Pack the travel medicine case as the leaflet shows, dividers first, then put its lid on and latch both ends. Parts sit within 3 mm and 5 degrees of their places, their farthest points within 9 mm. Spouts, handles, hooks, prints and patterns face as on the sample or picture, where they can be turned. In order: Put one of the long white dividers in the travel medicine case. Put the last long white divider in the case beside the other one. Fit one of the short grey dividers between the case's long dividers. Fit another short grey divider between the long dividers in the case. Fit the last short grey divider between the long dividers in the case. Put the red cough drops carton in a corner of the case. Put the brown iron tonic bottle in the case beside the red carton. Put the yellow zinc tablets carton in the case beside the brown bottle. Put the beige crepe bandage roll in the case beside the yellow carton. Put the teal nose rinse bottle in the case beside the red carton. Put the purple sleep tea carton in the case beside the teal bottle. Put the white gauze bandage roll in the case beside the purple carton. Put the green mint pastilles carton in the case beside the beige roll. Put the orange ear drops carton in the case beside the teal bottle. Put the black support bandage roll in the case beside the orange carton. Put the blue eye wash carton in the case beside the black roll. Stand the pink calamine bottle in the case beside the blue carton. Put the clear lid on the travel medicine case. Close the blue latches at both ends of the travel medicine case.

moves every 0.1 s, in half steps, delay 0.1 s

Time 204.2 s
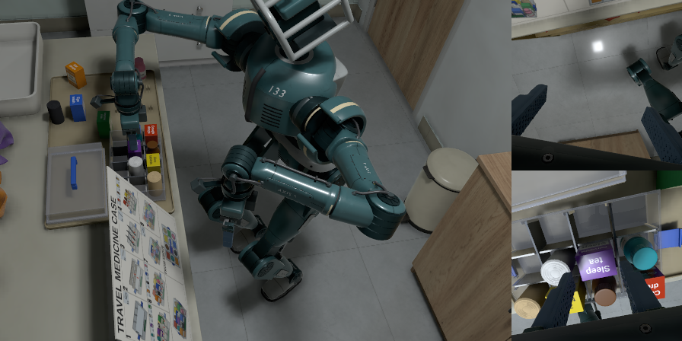C550 R434776496500600499479501598052e427724571 L508751413501600500519500598110e580706395

R498528501
R498536501
R500536500
R501532502
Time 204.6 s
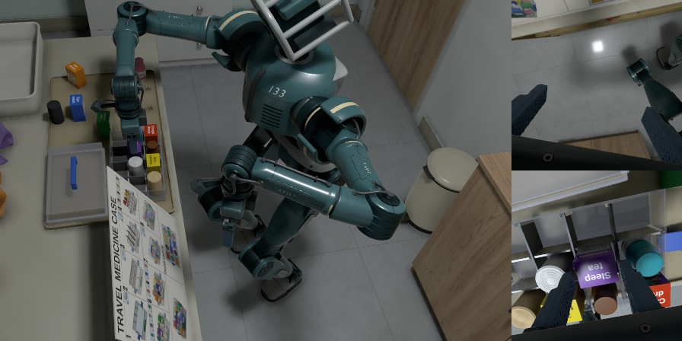C550 R434781496500600500479500598052e427726571 L508751413501600500519500598110e580706395

R501526502
R500516500
hold
hold
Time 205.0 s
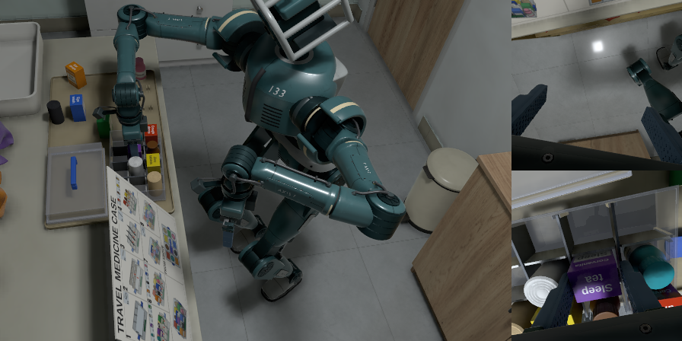C550 R434786496500600500479500598052e427729571 L508751413501600500519500598110e580706395

hold
R500500500500500500492
hold
hold
hold
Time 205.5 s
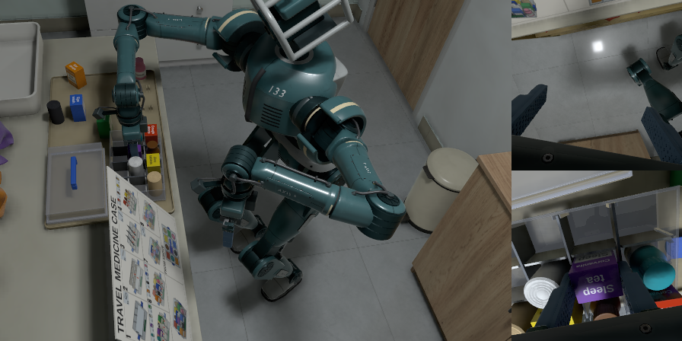C550 R434786496500600500479500598047e427729571 L508751413501600500519500598110e580706395

R500498500
R500496500500500500497
R500494500500502500497
R503498503500504500500
R503502503500504500500
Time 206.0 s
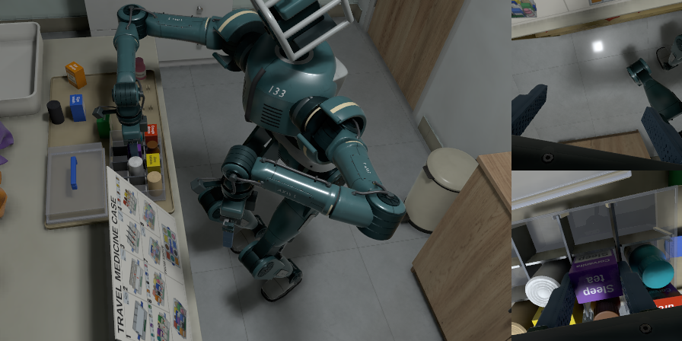C550 R434786496500600500480500598047e427728571 L508751413501600500519500598110e580706395

R503504501
R500504500500502500500
hold
R500500500500500500504
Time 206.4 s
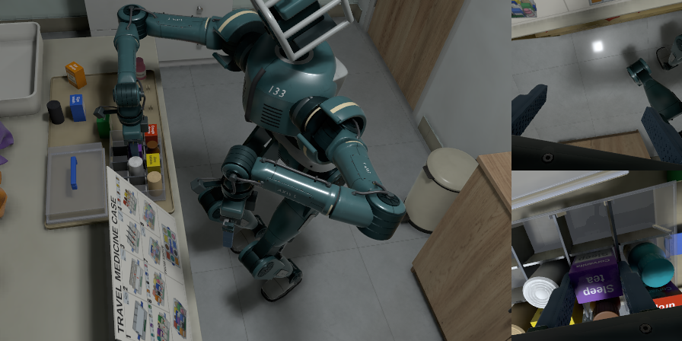C550 R434786497500600500482500598047e427729571 L508751413501600500519500598110e580706395

hold
hold
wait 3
R500478500
R499456503
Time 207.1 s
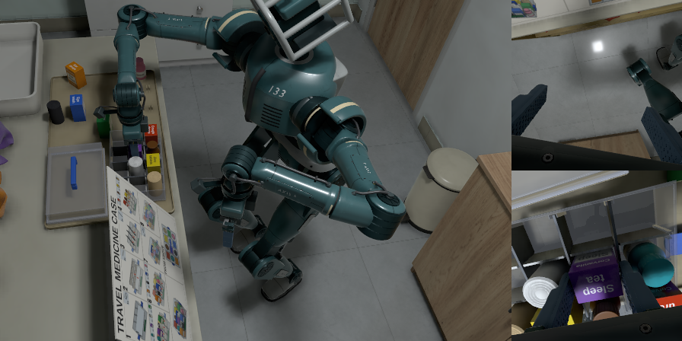C550 R434786497500600500482500598051e427729571 L508751413501600500519500598110e580706395

R487444513
R472446529500502500511
R451470549500504500500
R435494563500504500500
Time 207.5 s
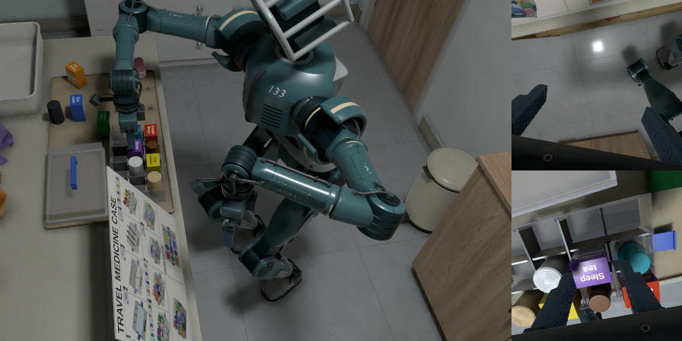C550 R431776500500600499482500598057e428725575 L508751413501600500519500598110e580706395

R431508570500504500500
R431508570500504500500e518500557
R434508565500506500500
R438508560
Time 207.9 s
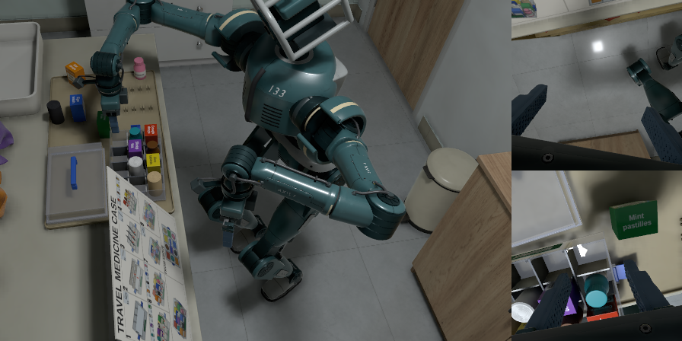C550 R417775514500600499486501599062e431725588 L508751413501600500519500598110e580706395

R452506546501502502500
R471502531501502502500
R486502515
hold
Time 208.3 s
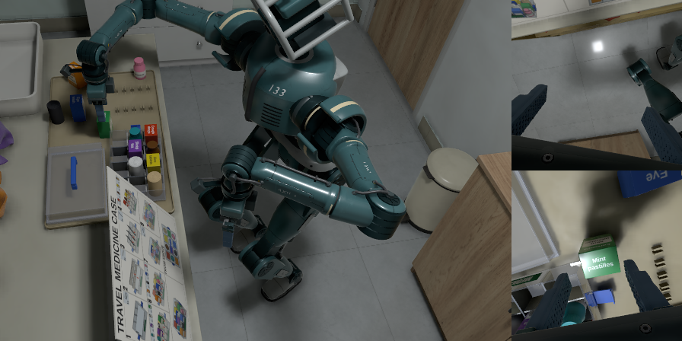C550 R406777525499600499488501599062e434726595 L508751413501600500519500598110e580706395

hold
hold
R501510497
R501524497
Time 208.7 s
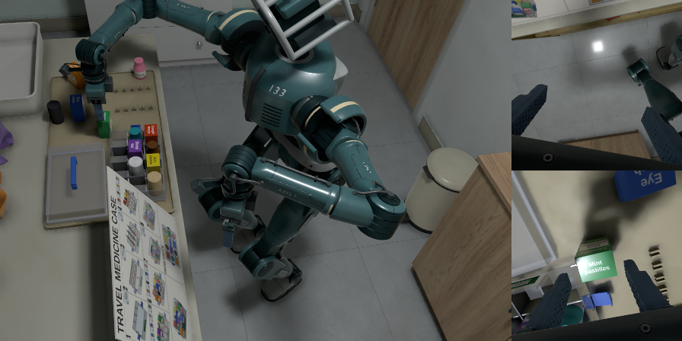C550 R406777525499600499488501599062e434726595 L508751413501600500519500598110e580706395

R500534500
R500538500
R500534500
R500528500
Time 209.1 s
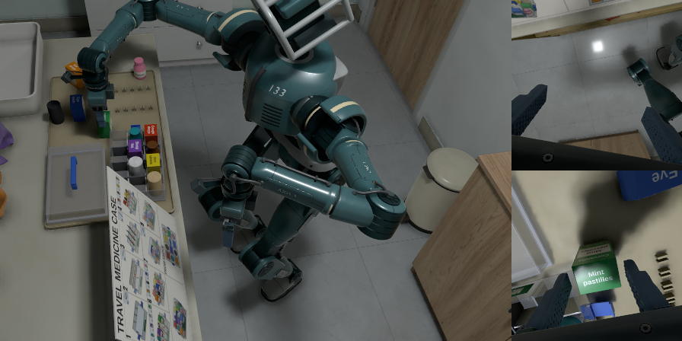C550 R406784525499600499488501599062e434728595 L508751413501600500519500598110e580706395

R501516502
hold
hold
R499500498500500500482
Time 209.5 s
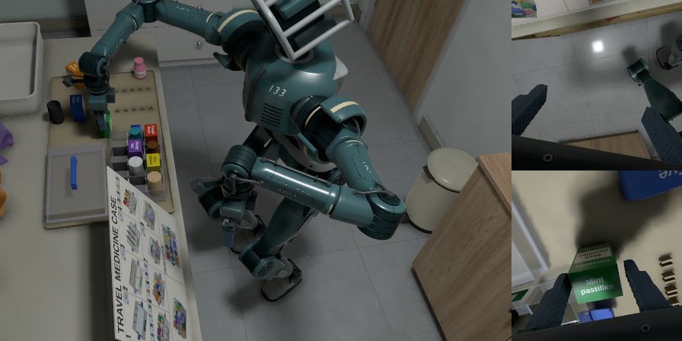C550 R406787525499600499488501599062e434729595 L508751413501600500519500598110e580706395

hold
R500500500
hold
R500496500
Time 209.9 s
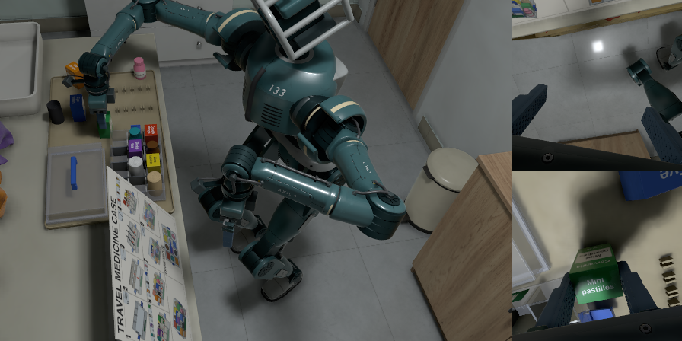C550 R406787525499600499488501599047e434729595 L508751413501600500519500598110e580706395

R500482500
R500462500
R500434500
R500412500500502500500
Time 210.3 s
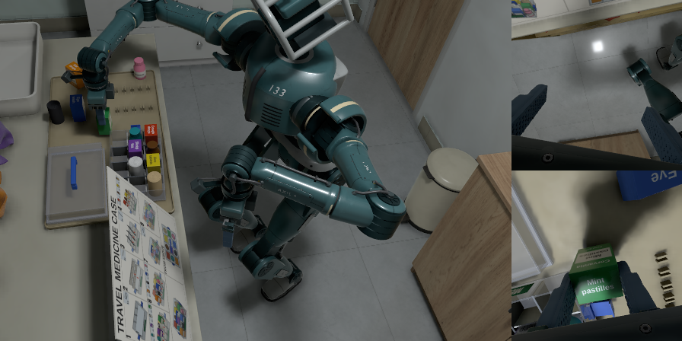C550 R406782525499600499488501599047e434728595 L508751413501600500519500598110e580706395

R502404495500508500500e496466489
R507412489502516499500e493466481
R511444482502526499500e493478481
R512474479500534500500e493488481
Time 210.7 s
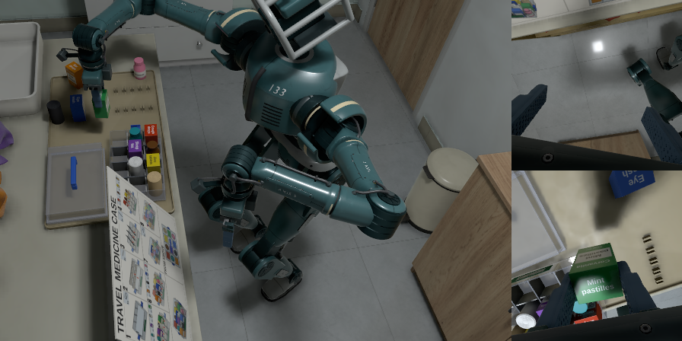C550 R407762524499600500497500600047e433722593 L508751413501600500519500598110e580705395

R513494476500536500500
R515502476500536500500
R515504476500536500500
R513504476500536500500
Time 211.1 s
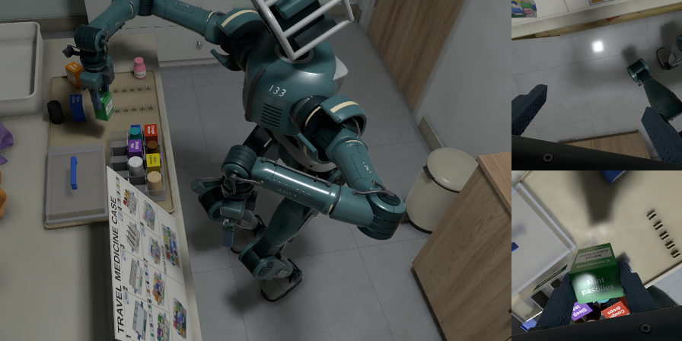C550 R410761518499600500524500597047e432720589 L508751413501600500519500598110e580706395

R515504476500536500500
R515502476500536500500
R515502476500538500500
R513502476500538500500
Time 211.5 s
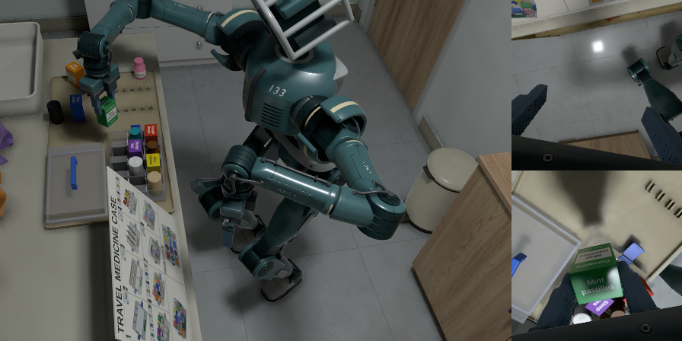C550 R413761513499600500550500587047e430720585 L508751413501600500519500598110e580706395

R513502476500536500500
R515502476500536500500
R515502476500538500500e497492484
R515502476500538500500
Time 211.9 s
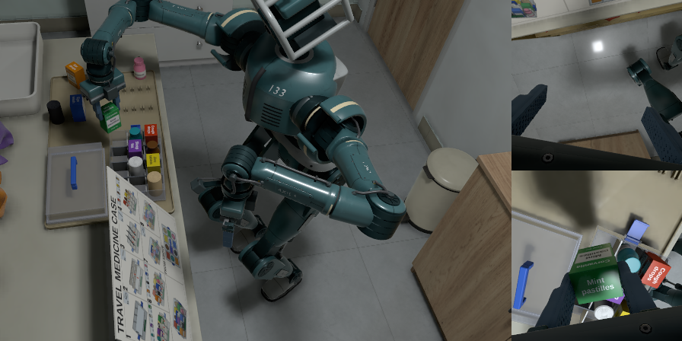C550 R416762508500600500572500569047e429719581 L508751413501600500519500598110e580706395

R515502476500536500500
R513504476500536500500
R513502476500536500500
R515502476500538500500
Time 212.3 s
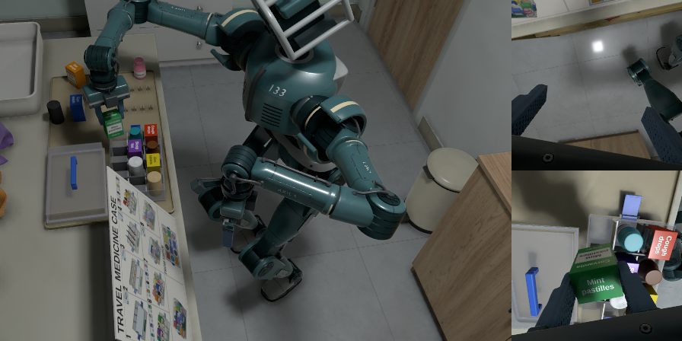C550 R419763503500600500589500546047e428718577 L508751413501600500519500598110e580706395

R515502476500538500500
R513502476500536500500
R513502476500536500500
R515504476500536500500
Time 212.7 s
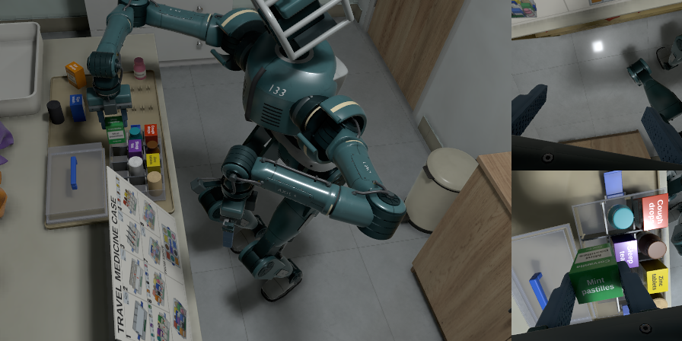C550 R422763497500600500598500520047e428718572 L508751413501600500519500598110e580706395

R515504476498536501500
R515502476498538501500
R515500476500538500500e500488477
R513502476500536500500
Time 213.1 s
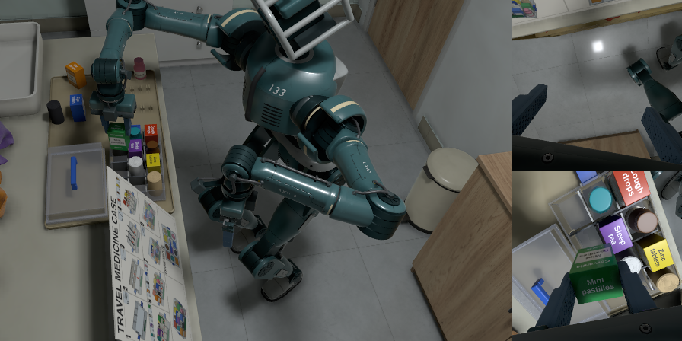C550 R426764492500600500600500491047e427718567 L508751413501600500519500598110e580706395

R513502476500536500500
R515502476500538500500
R515502476500536500500
R515502476500536500500
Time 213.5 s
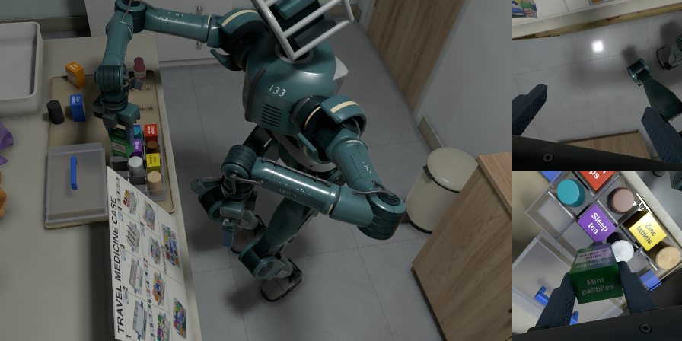C550 R429764487500600500593500464047e427716562 L508751413501600500519500598110e580706395

R515502476500538500500
R515502476500538500500
R513502476500536500500
R513502476500536500500
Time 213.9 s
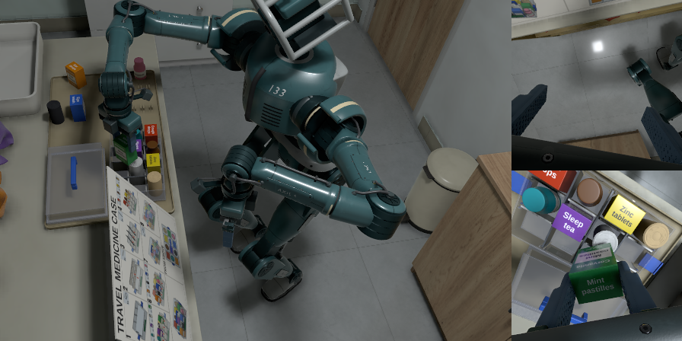C550 R432765481500600500579500439047e428716557 L508751413501600500519500598110e580706395

R513502476500536500500
R515502476501536502500
R515502476501536502500
R515502476498538501500
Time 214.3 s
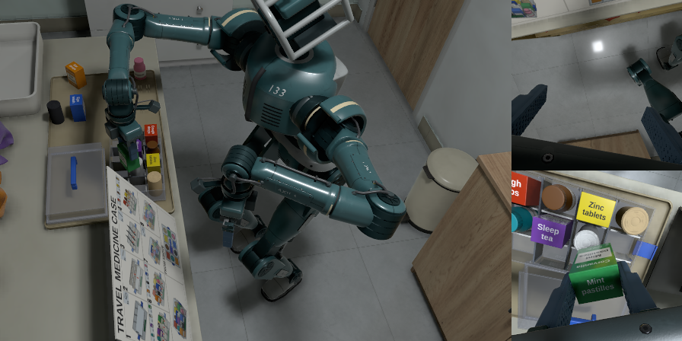C550 R435765476500600500560500420047e428715551 L508751413501600500519500598110e580706395

R513502476498538501500
R513502476500536500500
R513502476500536500500
R514502478500534500500
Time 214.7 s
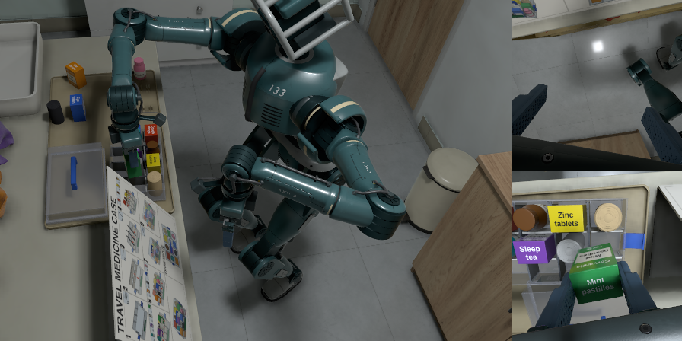C550 R438766471500600500535500406047e429715546 L508751413501600500519500598110e580706395

R511502483500524500500
R507500489500516500500
R502500495
R499500498500502500500
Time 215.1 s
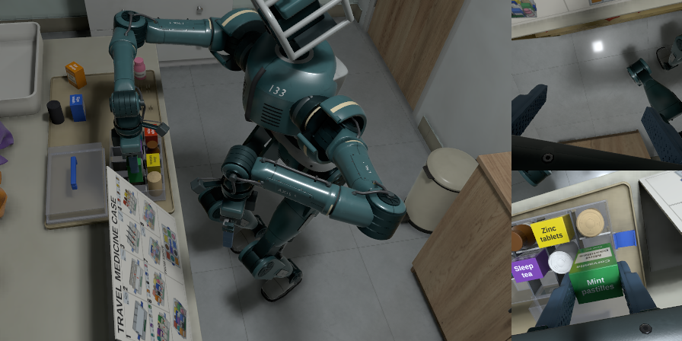C550 R440766468500600500518500402047e431714542 L508751413501600500519500598110e580706395

hold
R500500500
R500502500
R501516502
R501534502
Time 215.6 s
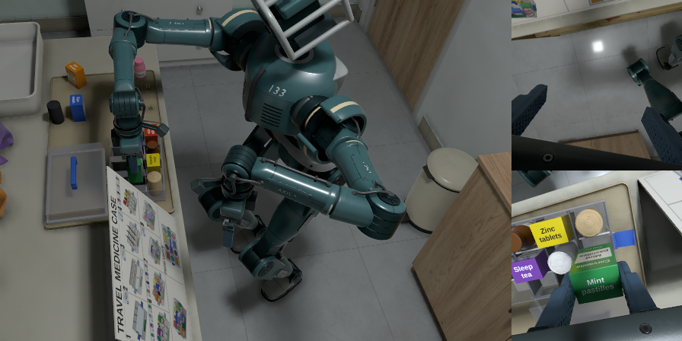C550 R440766468500600500518500402047e431714542 L508751413501600500519500598110e580706395

R501550502499500503500
R501560502e497518503
R502558499
R500554500
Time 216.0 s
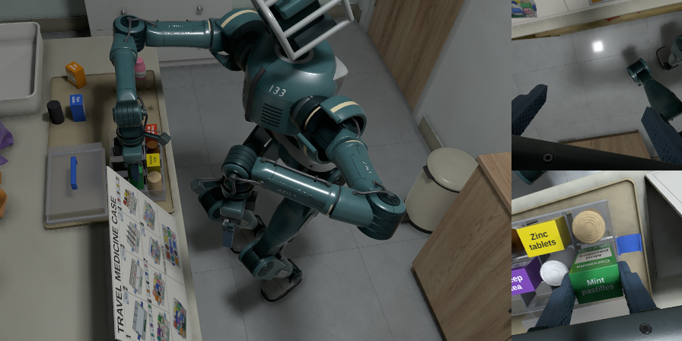C550 R440776468499600499518499402047e430718542 L508751413501600500519500598110e580706395

R500542500
R500528500500500500506
R502514499
R500504500
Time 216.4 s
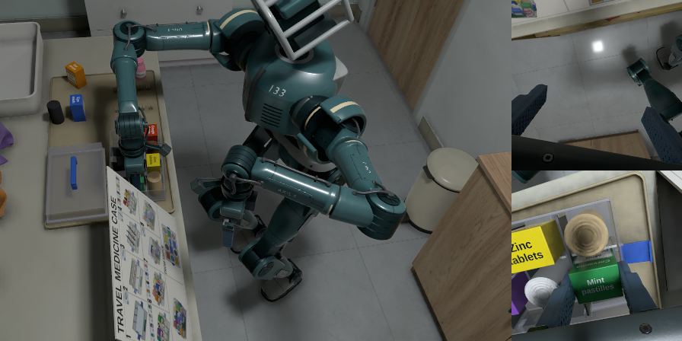C550 R440786468499600499518500402047e430723542 L508751413501600500519500598110e580706395

hold
hold
hold
R500476500
R499454503
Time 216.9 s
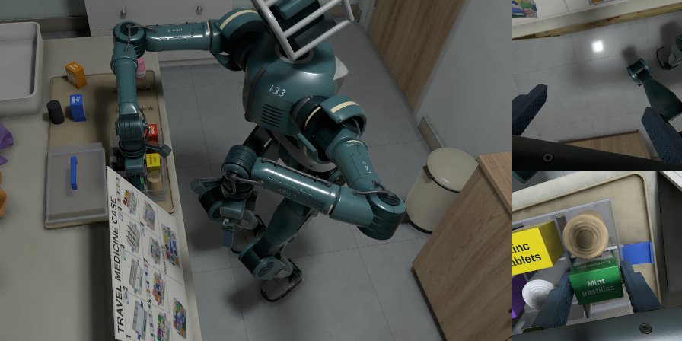C550 R440786468499600499518499402053e430723542 L508751413501600500519500598110e580706395

R491442516500498500500
R479444537500494500509
R463466559499488498500
R451490578499484498500
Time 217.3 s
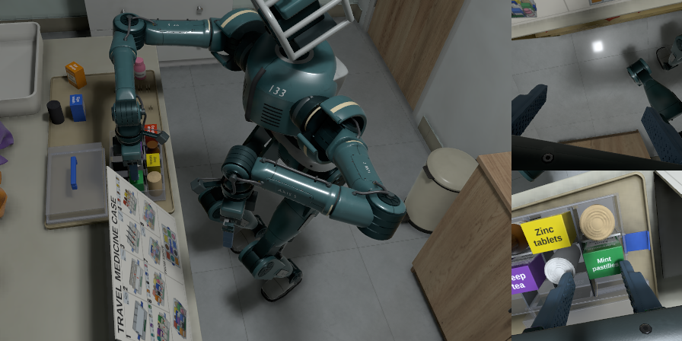C550 R438775472499600499520499402055e429718547 L508751413501600500519500598110e580706395

R447502586502484499500
R448504588502484499500
R448504588500484500500
R445502587500484500500
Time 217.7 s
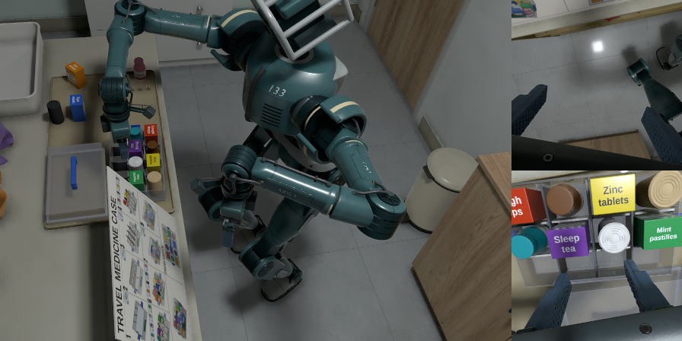C550 R427774490499600499532499405062e427719565 L508751413501600500519500598110e580706395

R447502586502484499500
R447502586502484499500e517500573
R447502586501484502500
R447502586501484502500
